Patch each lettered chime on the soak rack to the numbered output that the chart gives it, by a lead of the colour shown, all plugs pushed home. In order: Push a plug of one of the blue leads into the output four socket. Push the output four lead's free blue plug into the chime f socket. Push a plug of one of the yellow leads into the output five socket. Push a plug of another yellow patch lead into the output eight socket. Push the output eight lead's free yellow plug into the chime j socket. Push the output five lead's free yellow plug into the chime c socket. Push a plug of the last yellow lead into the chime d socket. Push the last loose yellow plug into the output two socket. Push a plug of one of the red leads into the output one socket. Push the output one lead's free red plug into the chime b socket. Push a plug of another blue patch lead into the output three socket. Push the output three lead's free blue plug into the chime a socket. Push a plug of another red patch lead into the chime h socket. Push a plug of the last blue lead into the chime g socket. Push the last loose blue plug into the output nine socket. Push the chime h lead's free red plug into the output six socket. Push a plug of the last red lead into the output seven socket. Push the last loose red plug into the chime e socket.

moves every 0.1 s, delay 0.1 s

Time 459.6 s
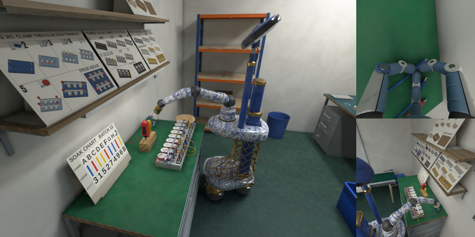C526 R429709643449586493446474580007t500490632i514508632m492506633e535623636

R499501500i494497498m505496497
R499496500
R500491500
R500484499t500504498m505496496
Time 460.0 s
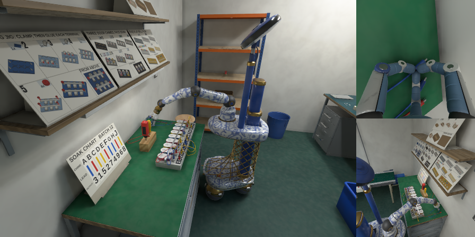C526 R429708643449586493445474580004t500490633i510505630m492506633e536622636

R500479499t500505497i498499499m506495495
R500476500i497498499m507495495
R500475501t500505497
R500481501
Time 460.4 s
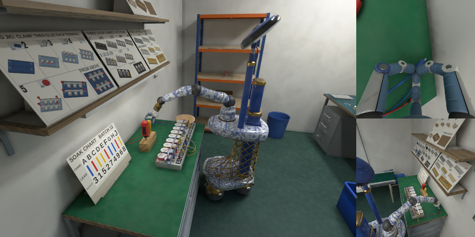C526 R429699643449586493445474580002t500491633i507504629m493506633e538618636

R500490500
hold
R500500500
hold
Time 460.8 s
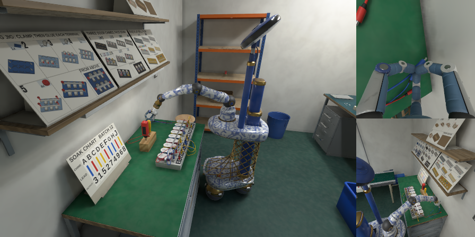C526 R429695643449586493445474580002t500491633i507504629m493506633e538617636

hold
hold
hold
hold
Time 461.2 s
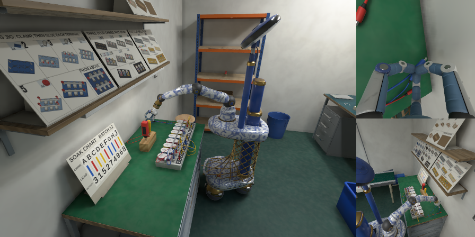C526 R429695643449586493445474580002t500491633i507504629m493506633e538617636

hold
R502489499
R505477496501499500500
R513464492504497500500t500506496m507494494
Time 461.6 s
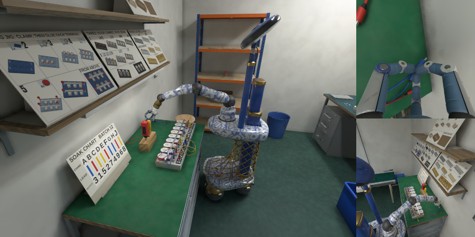C526 R430693643449586493445474580002t500491633i507504629m493506633e539614635

R519458488508495499500
R525457484513491498500e525470474
R529462481517489497500t500507496i497498498m508493493
R532468478519487496500t500507495i496498497m509492492
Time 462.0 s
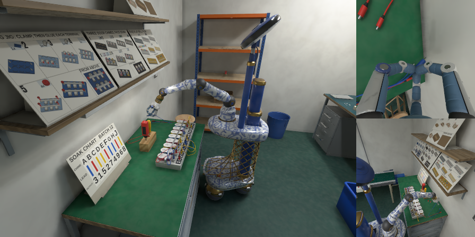C526 R438676637450587500438465570001t500491633i507504629m493507633e549602626

R534473477520487496500t500508495m510492492
R536478477520486495500
R538482475520486494500
R539486475520486493500
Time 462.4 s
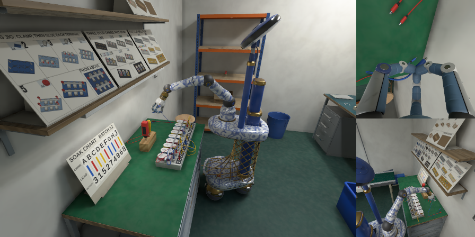C526 R452666628454587514424453545001t500492633i507504629m493507634e563593616

R540489474519487492500
R541491474519487491500
R540492474519487491500
R540494473519486491500
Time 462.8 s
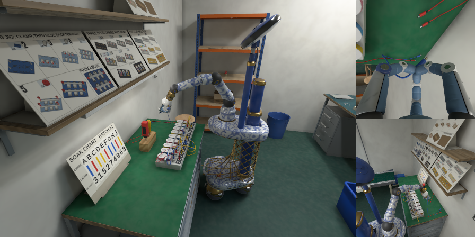C526 R469662618458586528413453516001t500492633i507504629m493507634e576588607

R541496473519487490500
R541497474519487489500e526501480
R541498473519487489500
R541499473518488488500
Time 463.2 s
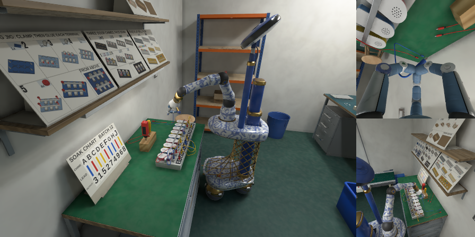C526 R485660608463582543407464487001t500492633i507504629m493507634e587587600

R541499473518488488500
R541500474518488487500
R541500474518489486500
R541500473518489486500
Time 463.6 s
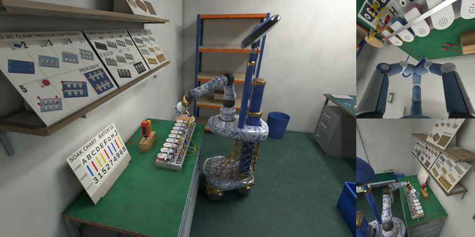C526 R502659597467576556408486464001t500492633i507504629m493507634e595589595

R539501476517489486500
R531504492517490485500
R519510509516490484500
R507526518515491485500
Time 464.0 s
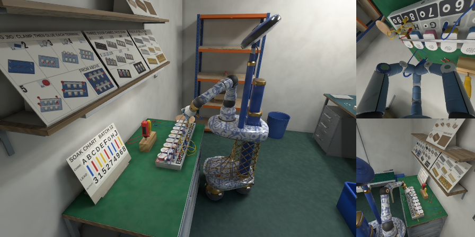C526 R517660591472567568414515450001t500492633i507504629m493507634e598591591

R500539518513493487500t500506496i497498499m509492493e491520483
R498547513509495490500m508492493e490525481
R499546509505497494500i497498498
R500537504t500508495i495498497m510491491
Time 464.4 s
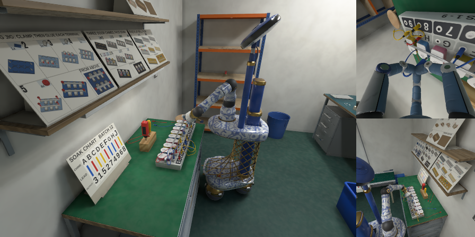C526 R517676598476560576424537447001t500492633i507504630m493507634e594600584

R500526501500500499500i495497497
R500514501
R500506501t500506496i498499499m508492494
R501502500
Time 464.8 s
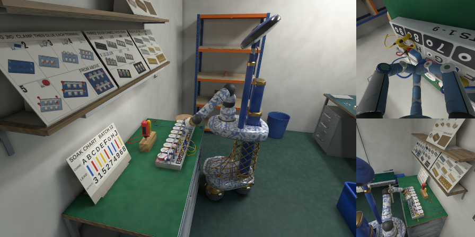C526 R517686599476559577424538447001t500492633i507504630m493507634e592604582

Rm508492493
Ri497498498
hold
hold
